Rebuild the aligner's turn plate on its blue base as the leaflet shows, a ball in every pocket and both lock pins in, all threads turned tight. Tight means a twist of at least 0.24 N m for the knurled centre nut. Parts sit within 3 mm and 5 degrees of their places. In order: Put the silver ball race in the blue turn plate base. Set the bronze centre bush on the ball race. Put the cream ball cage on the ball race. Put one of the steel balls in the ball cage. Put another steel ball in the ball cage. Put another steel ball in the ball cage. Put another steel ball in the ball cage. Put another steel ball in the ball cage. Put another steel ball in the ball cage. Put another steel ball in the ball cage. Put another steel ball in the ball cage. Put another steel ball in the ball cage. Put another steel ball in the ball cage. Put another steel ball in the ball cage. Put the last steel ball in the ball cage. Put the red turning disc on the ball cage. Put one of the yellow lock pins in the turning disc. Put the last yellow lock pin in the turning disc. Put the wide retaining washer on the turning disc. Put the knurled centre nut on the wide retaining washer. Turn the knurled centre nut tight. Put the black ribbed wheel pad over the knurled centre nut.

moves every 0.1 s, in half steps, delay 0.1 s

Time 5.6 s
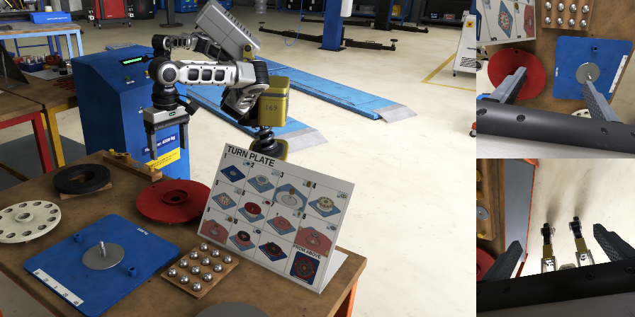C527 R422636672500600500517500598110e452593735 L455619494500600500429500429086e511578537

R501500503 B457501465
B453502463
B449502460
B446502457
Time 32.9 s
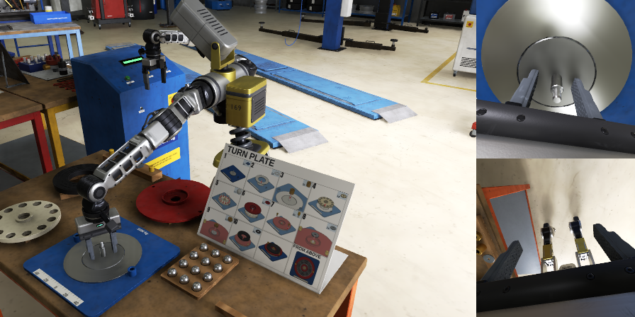C527 R405636702500600500545500589110e454593754 L405693480500600500414500449052e445616535

L461464556
L440480585e517466503
L433490605
L440492613
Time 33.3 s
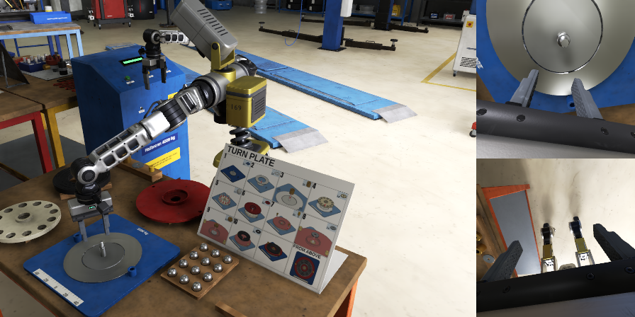C527 R405636703500600500545500589110e454593754 L395687493500600500414500449052e448608536

L458492619
L471492624
L485492627e516476504
L496492629e514482503
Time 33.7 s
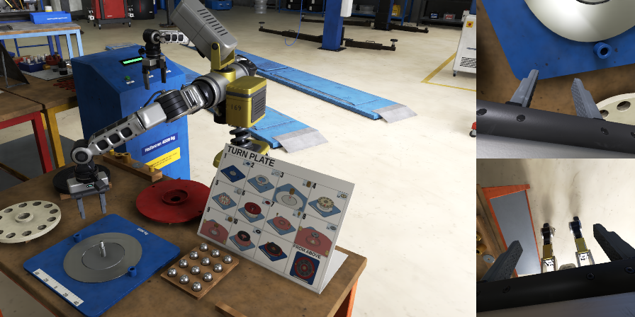C527 R405636703500600500545500589110e454593754 L387685519500600499414500449052e450601537

L500492629
L500492629
L500492629
L500492629
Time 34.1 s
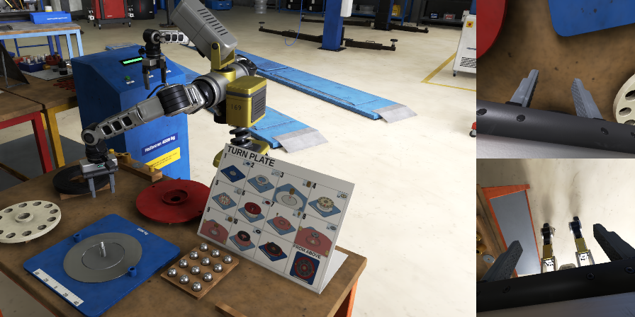C527 R405636703500600500545500589110e454593754 L387683547500600499414499449052e452597538

L500492629e471514498
L500492629
L500490629
L501492627
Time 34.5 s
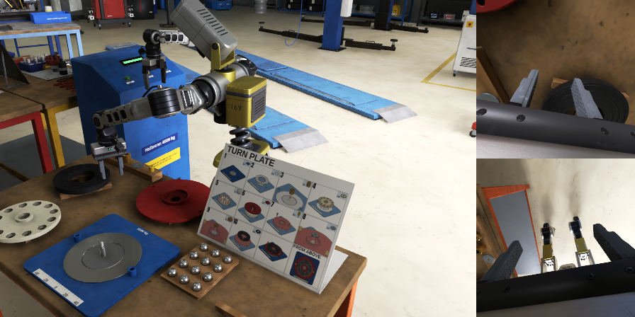C527 R405636703500600500545500589110e454593754 L387681575500600499414500449052e445599538

L499492626
L499492626
L499492622
L500492613
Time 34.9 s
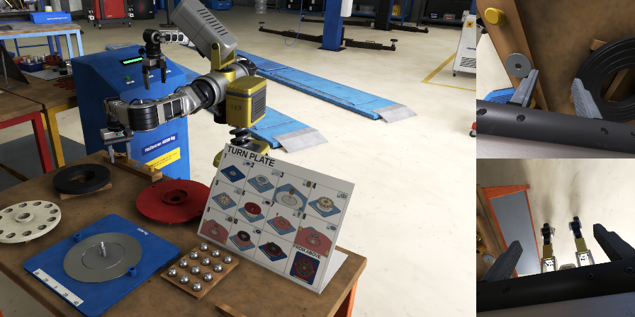C527 R405636703500600500545500589110e454593754 L387679602500600500414500449052e427611541

L499494587
L500496556
L501498526
L500500509
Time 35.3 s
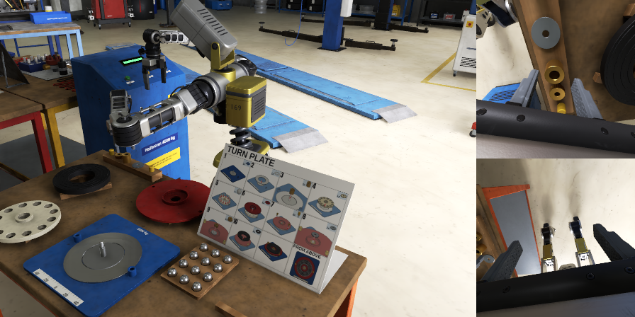C527 R405636703500600500545500589110e454593754 L387677619500600500414500449052e411628550

hold
hold
L501520498
L501538498
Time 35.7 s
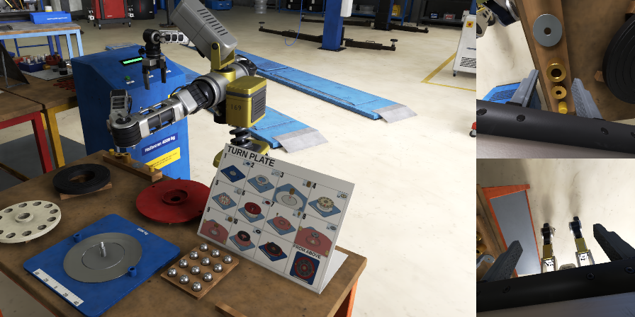C527 R405636703500600500545500589110e454593754 L387678619500600500414500449052e410629551

L500542500
L500536500
L500522500
hold
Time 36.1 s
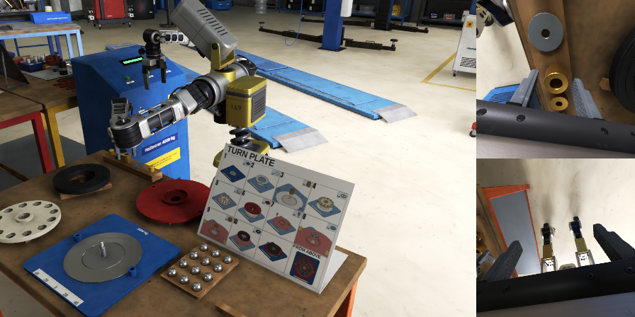C527 R405636703500600500545500589110e454593754 L387686619500600500414500449052e411630551

hold
hold
L500500500500500500460
L500500500500500500460
L500500500500500500460
